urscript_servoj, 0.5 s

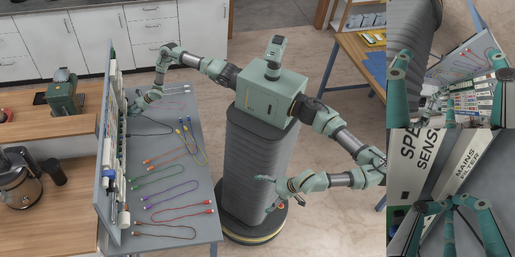R joints -18 95 -56 87 -26 -41 2, 272 -776 82, 57 -54 -62, -43 44 -79, 5, tips 0 -4 141, 13 4 144, -14 4 144. L joints 95 71 -96 122 -88 77 52, 382 231 286, -2 -53 -85, 88 39 -27, 142, tips 0 82 147, 71 -41 147, -71 -41 147. Torso joints 481. Base. Camera 1120 437 1491, -51 -43 -74, -61 79 -4
servoj([-0.3162, 1.6633, -0.9746, 1.5194, -0.4609, -0.7154, 0.0328]) # right
rq_move(246) # right
set_thumb([0.000, -0.004, 0.141]) # right
set_index([0.013, 0.004, 0.144]) # right
set_middle([-0.014, 0.004, 0.144]) # right
servoj([1.6579, 1.2380, -1.6731, 2.1280, -1.5353, 1.3362, 0.9032]) # left
rq_move(0) # left
set_thumb([0.000, 0.082, 0.147]) # left
set_index([0.071, -0.041, 0.147]) # left
set_middle([-0.071, -0.041, 0.147]) # left
set_torso([0.481])
set_base([0.000, 0.000, 0.0000])

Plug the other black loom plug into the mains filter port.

servoj([-0.3051, 1.6452, -0.9457, 1.4730, -0.4722, -0.6628, -0.0041]) # right
rq_move(230) # right
set_thumb([0.000, 0.000, 0.139]) # right
set_index([-0.022, -0.006, 0.118]) # right
set_middle([0.021, -0.005, 0.117]) # right
servoj([1.6575, 1.2332, -1.6733, 2.1251, -1.5358, 1.3363, 0.9053]) # left
set_base([0.000, 0.000, 0.0002])
